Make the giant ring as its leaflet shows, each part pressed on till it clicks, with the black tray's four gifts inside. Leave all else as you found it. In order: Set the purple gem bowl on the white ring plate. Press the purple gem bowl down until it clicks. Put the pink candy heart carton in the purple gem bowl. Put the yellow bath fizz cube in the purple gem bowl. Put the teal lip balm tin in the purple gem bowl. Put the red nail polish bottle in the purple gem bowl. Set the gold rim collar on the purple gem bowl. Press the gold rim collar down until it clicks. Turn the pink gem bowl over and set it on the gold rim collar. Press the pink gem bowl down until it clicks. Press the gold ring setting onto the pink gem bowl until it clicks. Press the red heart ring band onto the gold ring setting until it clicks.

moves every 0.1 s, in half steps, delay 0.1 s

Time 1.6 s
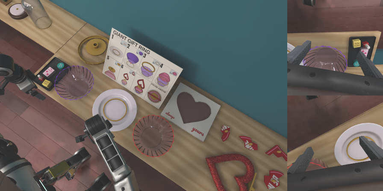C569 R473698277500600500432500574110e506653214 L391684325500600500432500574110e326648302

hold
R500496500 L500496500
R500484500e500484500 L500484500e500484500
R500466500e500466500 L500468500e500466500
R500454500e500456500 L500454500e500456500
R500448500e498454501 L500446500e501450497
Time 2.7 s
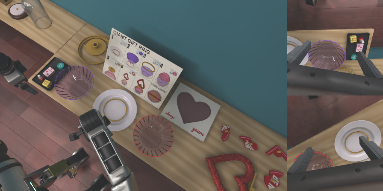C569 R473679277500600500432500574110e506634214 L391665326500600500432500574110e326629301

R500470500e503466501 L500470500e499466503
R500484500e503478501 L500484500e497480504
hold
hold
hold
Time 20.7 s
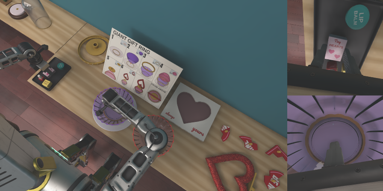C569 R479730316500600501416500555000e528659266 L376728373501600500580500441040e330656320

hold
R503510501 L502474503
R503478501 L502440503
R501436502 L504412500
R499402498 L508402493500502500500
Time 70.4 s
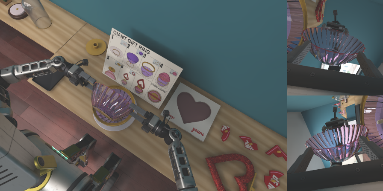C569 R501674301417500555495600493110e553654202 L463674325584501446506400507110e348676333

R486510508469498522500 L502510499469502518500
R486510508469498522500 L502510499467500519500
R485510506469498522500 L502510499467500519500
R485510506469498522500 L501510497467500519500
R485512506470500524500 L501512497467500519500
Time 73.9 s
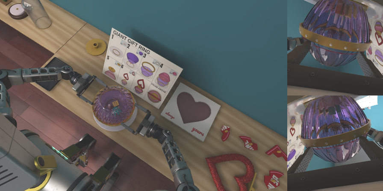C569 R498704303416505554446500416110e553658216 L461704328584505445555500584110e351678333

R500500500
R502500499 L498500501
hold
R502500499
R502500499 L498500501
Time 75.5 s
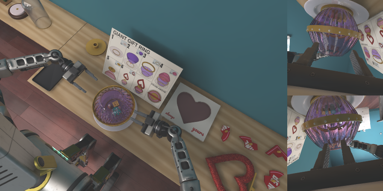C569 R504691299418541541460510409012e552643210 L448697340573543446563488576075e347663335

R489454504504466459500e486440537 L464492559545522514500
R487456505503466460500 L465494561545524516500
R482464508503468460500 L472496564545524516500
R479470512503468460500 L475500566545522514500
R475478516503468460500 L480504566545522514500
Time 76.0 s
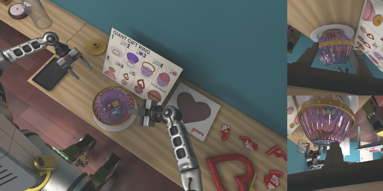C569 R500680301431570519496522403000e547627221 L439695357554573457581470551075e352658338

R470486519503468460500 L482506567545522516500
R466494521503468460500 L487508567545522516500
R464500525504468459500 L492510568545522516500
R461504529504468459500 L495514569545520516500
R460506531503468460500 L498516570545520514500
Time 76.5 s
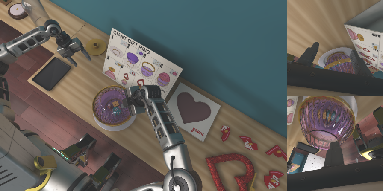C569 R491677307460592504534519408000e534613239 L436697376535592484593468518075e360655342

R460506531503468460500 L500516573545522514500
R460508531504468461500 L502516574545522516500
R464516527503470464500 L504516573545522516500
R470526524504476470500 L504516573545522514500
R483536514502486483500 L505516575545522514500e515498506
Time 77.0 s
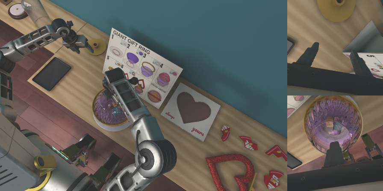C569 R481680315495600500564503423000e515607254 L436701396522596518597481486075e366655344

R496540505 L506514572545522514500e515496506
R502532499 L506510561539518513500e509500504
R500520500 L503506546530514509500e506504503
Re497498502 L502504524516508505500e503506501
R500504500
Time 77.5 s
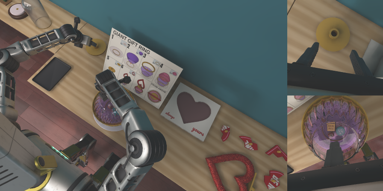C569 R480688316500600500567500426000e514609257 L437704412517587547594500466075e369655345

hold
hold
hold
hold
R500508500 L503526514498500501485
R500512500 L508552530496498500500
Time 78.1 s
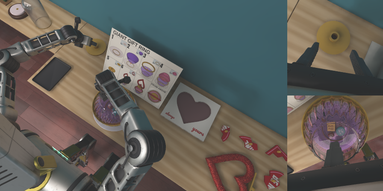C569 R480688316500600500567500426000e513608257 L437705413517587547594500466075e370656345

R500518500 L511572540496498500500
R500524500 L513576543497500502500
R500530500 L512574539
R500536500 L511564533
R502538499 L508544523
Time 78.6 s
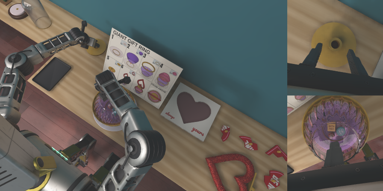C569 R479688316500600501567501426000e513609257 L440724422516588544594500467060e384665346

R502540499 L506524515
R500540500 L502512508
hold
hold
hold
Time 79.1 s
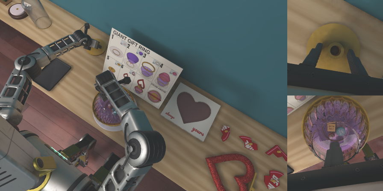C569 R480688316500600501567501426000e514609257 L441728425516588545594500467060e387666346

L502502503500500500460
L502504503500500500460
L502504503498500501460
L502504503498500501490
L502504503500500500490
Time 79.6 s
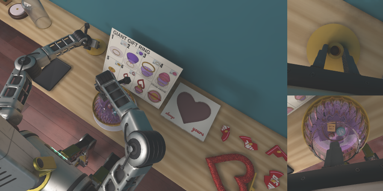C569 R480688316500600501567501426000e514609257 L441728425515588545594500467034e388666346

L500504504500500500490
L499504503
hold
hold
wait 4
L504506507
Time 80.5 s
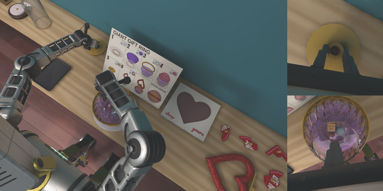C569 R480688316500600501567501426000e514609257 L441728425516588545594500467034e387666346

L504508507
hold
hold
R500510500 L499480494
R503478498497500499540 L496450481497502499500
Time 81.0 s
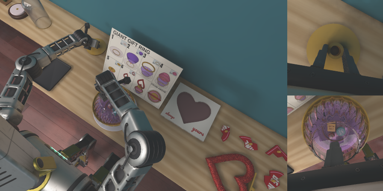C569 R480688316500600501567501426000e513609257 L441728425516588545594500467034e386666346

R521446488500498500540 L493424463499506498500
R544430476503498501540 L493416442500508500500
R569458464500496500536 L494420432500512500500
R587490458500496500500 L499428428498514501500
R594504455500496500500 L501434424498516501500
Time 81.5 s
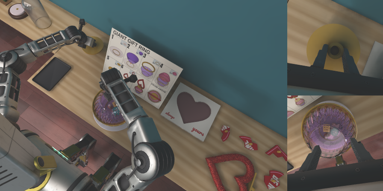C569 R491677310500600500569500427076e523606245 L439707412519588543591500460034e369656345

R595504452500496500500e550506433 L504434420500518500500
R595504452499494498500 L506438416500520500500e464472488
R593504453501494497500e553526434 L511440414498524501500
R593504453502496499500e555542435 L518442412498526501500
R595506452500496500500e551550435 L524446411497528499500
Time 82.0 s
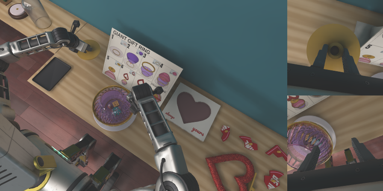C569 R517678297500600501572501430076e537611226 L441690389527588539582501443034e359650342

R596504454499496498500e544548439 L529450413497530499500
R594504455499496498500 L535456412500534500500
R593504453499494498500e528542443 L543460409500536500500
R593508453e525546447 L550466408500538500500
R595510452502496499500e518540451 L555474410498538501500
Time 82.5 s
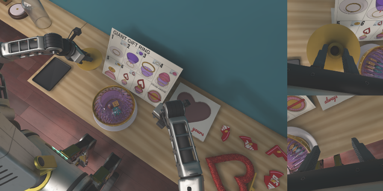C569 R543679284501600501575500434076e547624210 L450677365537588529561500421034e361646342

R593512453502494499500 L559480412498538501500
R593516453 L561488413500538500500e545484511
R591520454499496498500 L563496417499538498500
R590522452499494498500e509540472 L565506416499534498500
R590524452501494497500e507534476 L562514415500530500500
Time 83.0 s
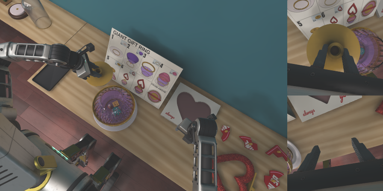C569 R568683271501600502578501437076e549633200 L467673341545588514530500404034e375642345

R589528450502496499500 L559518412500524500500
R587528451502496499500 L551524414499518498500
R588530453499496498500 L537524427499512498500
R588530453499494498500 L523520443
R587530454501494497500 L512510468
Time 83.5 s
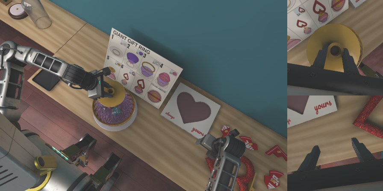C569 R593691258501600502581501441076e551639198 L480679319547588506512500401034e391642346

R584530453501496497500
R573524462499496498500
R555518472499496498500
R531510485
hold
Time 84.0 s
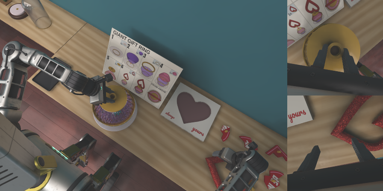C569 R612697247501600503583500444076e552642204 L481680316547588506512500401034e392642346

R501498502
hold
hold
hold
L499500498
L498498497
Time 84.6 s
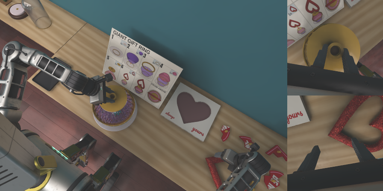C569 R612697247502600503583500444076e552642204 L481680316547588506512500401034e392642346

hold
hold
hold
L497506499
L497514499
L497516499
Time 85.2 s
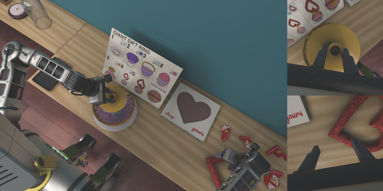C569 R612697247502600503583500444076e552642204 L481681316547588506512500401034e391643346

L498514501
L498512501
L500510500
L500508500
L500506500
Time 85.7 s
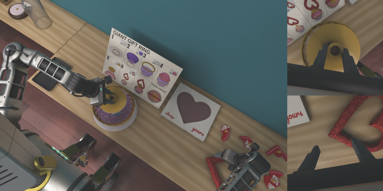C569 R612697247502600503583500444076e552642204 L480684316547588506512500401034e391645346

L500504500
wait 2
L500506500
L500510500
L500516500
L499522498499500503500
L499528498
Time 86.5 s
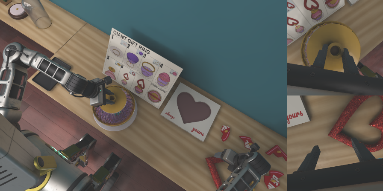C569 R612697247502600503583500444076e552642204 L480684316548587506512500401034e391645346

L499534498
L500538500
L500542500
hold
hold
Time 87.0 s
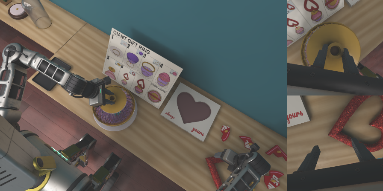C569 R612697247502600503583500444076e552642204 L480684316550586507512501401034e390646346

hold
L502540499
R504508503 L502538499498500508508
R500534500 L502520499e509498500
R498566497497498504500 L501504497e506486499
R496590493 L501494497498500505508e506488499
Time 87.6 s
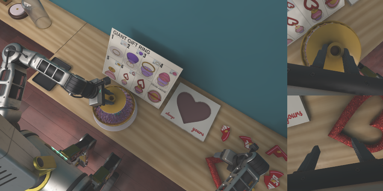C569 R612702247502600502583500444076e552645203 L480685316548588506511500401035e390645346

R494600494497498502500 L500494500499500503525
R494602494
R496596497
R499568498
R500538500
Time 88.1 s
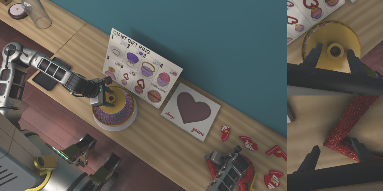C569 R610728245500600500584500445076e553654206 L480685316546588505512500401060e391644346

R500514500
hold
R500500500
hold
R500500500500500500497
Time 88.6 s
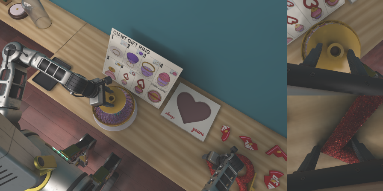C569 R610731245500600500584500445076e553655207 L480685316546588505512500401060e391644346

R500500500500500500496
R500500500500500500497
hold
R500502500500500500497
hold
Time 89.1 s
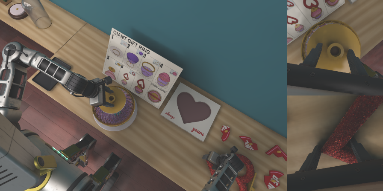C569 R610731245500600500584500445067e553655207 L480685316546588505512500401060e391644346

R500500500500500500497
hold
R500500500500500500497
hold
hold
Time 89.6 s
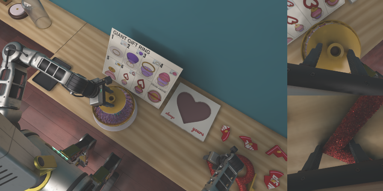C569 R610731245500600500584500445061e553655207 L480685316546588505512500401060e391644346

R500500500500500500497
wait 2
R497468502e499478498 L497484499
R491436505502498503500e499466487 L490464499
R477414513505498509500 L473438497
R462410519507498512500 L461422496499500498530
R448410529510498517500 L463436504496508489500
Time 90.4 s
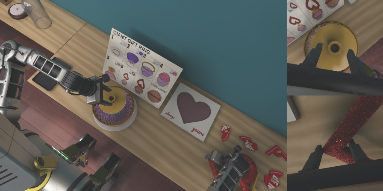C569 R607717247496600503584505446061e553647202 L476675315547588505512500401063e386639345

R437414535513498523500 L471464514494516476500
R428422540515498523500 L478488519491520468500
R422428541516498525500 L485500518490524466500
R419434543517496530500 L488506516489526465500
R418436546517496530500 L487510518488526463500
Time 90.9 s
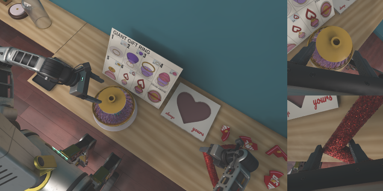C569 R588695257475595516582530450061e551643197 L469668319567574490493492401090e364650343

R416438547517496530500e498490497 L487512521490526462500
R415436545517496530500e496486497 L485510522490526462500
R415436545517496530500 L485510522491526464500
R418436546517496530500 L483510523491524464500
R418434546517496530500 L482508521490524462500
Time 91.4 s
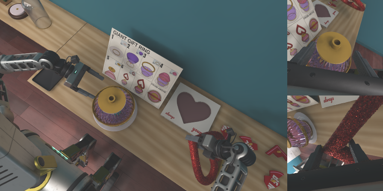C569 R565678270449581529571559460061e551641196 L465671325582545465466489407090e349663336

R417432544517496530500 L481508520490526462500
R419430543517496530500 L481508520490526462500
R422428541516496528500 L481508520491526464500
R427428541513496527500 L483506519493522467500
R427428541513496527500e499486514 L486504512495516475500e516526500
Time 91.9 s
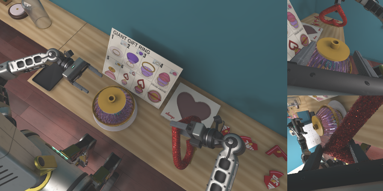C569 R543658282428559537553580473061e551640199 L460673331581512443443496418090e350675334

R426424539513496527500 L494502506497508486500e510510501
R426420539514498524500 L498502501
R427422538513498523500
R431424536511496524500
R429424537510496522500
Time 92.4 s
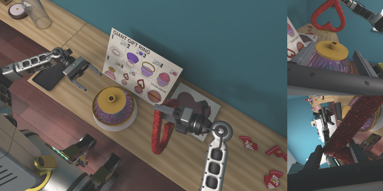C569 R522637292416536540533593485061e551636204 L459673332579503439439500421090e351677334

R428424540510496522500
R424428540509498520500e494478535
R422434541509498520500e492478532
R420442542508498518500
R418454546507500517500
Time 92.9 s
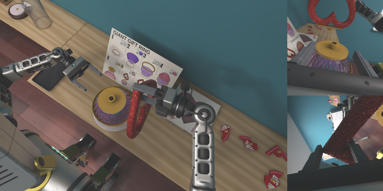C569 R502618303409515539514599494061e549631214 L459673332579503439439500421090e351677334

R413472549507500517500
R413488549508500514500
R425502542506500510500
R441508530503502510500
R470506517
